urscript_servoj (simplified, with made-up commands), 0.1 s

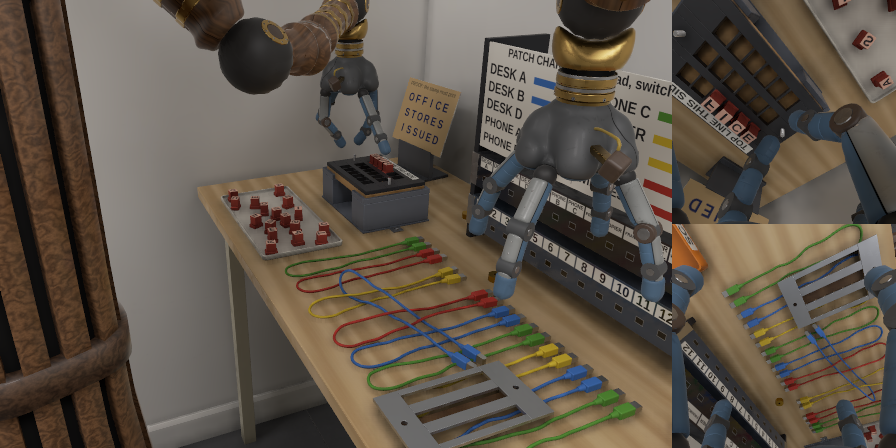R joints 100 91 -122 133 68 -66 -53, 358 -499 216, 0 0 -100, 0 100 0, 195, tips 0 -110 179, 109 0 179, 0 109 179, -109 0 179. L joints -61 47 84 98 -47 -99 -45, 653 148 150, 1 -1 -100, -97 26 -1, 21, tips 0 21 179, 145 0 159, 0 -20 179, -144 0 159. Torso joints 517. Camera -273 -792 550, 62 66 -42, 73 -69 0
right: servoj([1.7495, 1.5925, -2.1289, 2.3175, 1.1849, -1.1554, -0.9266])
right: rq_move(0)
right: set_thumb([0.000, -0.110, 0.179])
right: set_index([0.109, 0.000, 0.179])
right: set_middle([0.000, 0.109, 0.179])
right: set_ring([-0.109, 0.000, 0.179])
left: servoj([-1.0684, 0.8252, 1.4714, 1.7053, -0.8164, -1.7264, -0.7936])
left: rq_move(227)
left: set_thumb([0.000, 0.021, 0.179])
left: set_index([0.145, 0.000, 0.159])
left: set_middle([0.000, -0.020, 0.179])
left: set_ring([-0.144, 0.000, 0.159])
set_torso([0.517])

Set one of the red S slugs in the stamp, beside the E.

right: servoj([1.7474, 1.5910, -2.1293, 2.3158, 1.1836, -1.1558, -0.9256])
left: servoj([-1.1742, 0.7709, 1.5898, 1.8461, -0.7774, -1.7569, -0.7749])
left: set_thumb([0.000, 0.020, 0.179])
left: set_index([0.147, 0.000, 0.157])
left: set_ring([-0.146, 0.000, 0.157])
